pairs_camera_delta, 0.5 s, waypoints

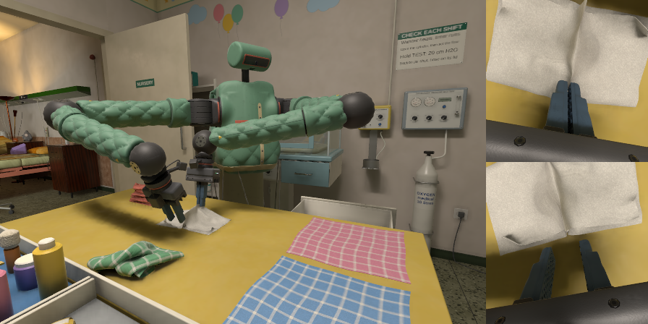R -201 166 739, 20 83 51, 90 4 -43, 30. L -145 141 849, -7 100 -3, -90 -5 44, 2. Base. Camera 1143, -2 -99 -16

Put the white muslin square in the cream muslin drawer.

R: position x=+3 y=+23 z=+3 rotation rx=-5.9 ry=+0.4 rz=+3.6 grip=-13 | L: position x=+0 y=+0 z=+0 grip=-2 | base forward=+0 left=+0 turn_left=+0.0
